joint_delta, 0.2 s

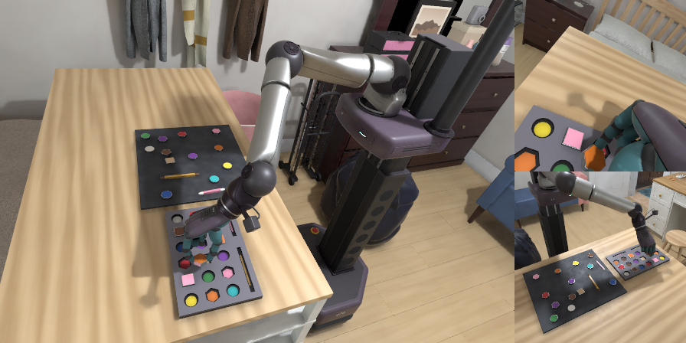R joints 4 85 63 71 62 -53 -82, 687 285 959, 6 16 -99, 98 -17 3, 15, tips 15 26 125, 15 66 126, 6 45 64, -11 42 57, -22 41 52. Torso joints 850. Base. Camera 787 699 1591, -34 -69 -64, -93 33 14

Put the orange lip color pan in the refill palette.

R443526509460477525489485t500508498i501492498m500500500r500500500l500500500 T501 B500500500
